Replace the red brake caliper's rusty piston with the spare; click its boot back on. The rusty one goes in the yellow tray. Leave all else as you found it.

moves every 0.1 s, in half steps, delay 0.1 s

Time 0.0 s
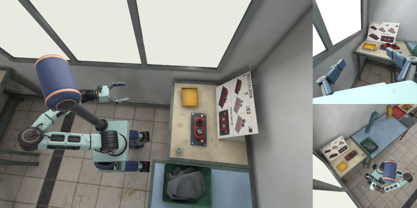C567 R438738375593527523530473409138e345679286

hold
R499488503
R497470508502500499497
R495446513
R492428517504502498496
R489410520506502498500
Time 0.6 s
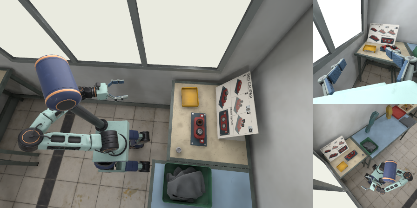C567 R437729377594527523530474408133e348676284

R488396523506502498500e523474483
R488392523506500498500
R484388522507500497495
R483390521507500497500
R481388521507500497500
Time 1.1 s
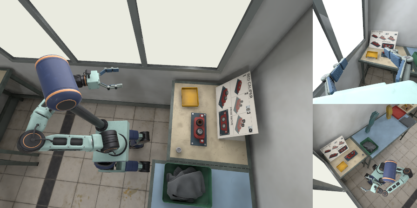C567 R434700383594525524529479407128e356667281

R481390521507500497500e512488502
R480388520509498496496
R479388518509498496500
R479388516508498499500
R480390513508498499500
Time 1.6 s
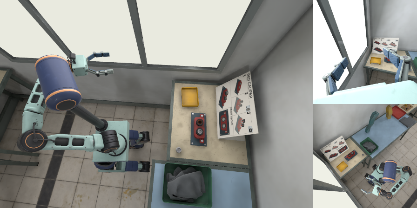C567 R428670387594523526530485406124e362662281

R481388511508496499495
R479388507508496499500
R480392504508496499500
R482390499511494500500
R485386491512494502496
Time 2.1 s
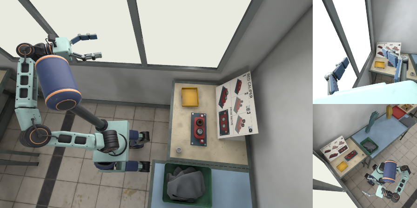C567 R423640389592522531534492406119e368656285

R494388481510494502500
R500390476510494502500
R513400464511494504500
R527406451511494506495
R542416440510496509500
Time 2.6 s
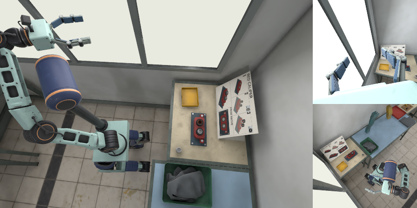C567 R423611381589523539539503408113e377651288

R553430436508496509500
R563446433506498508500
R574456429505500507496
R581470430505502507500
R584480433505502507500
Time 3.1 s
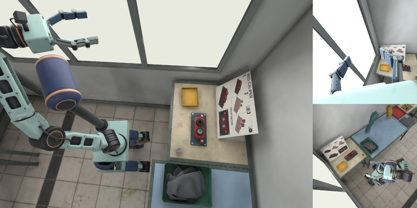C567 R440595363585529544542512410106e389646282

R592490436502504506500
R596498441501506506495
R599502446500508504500
R598508451501508502500
R600514454501510502500
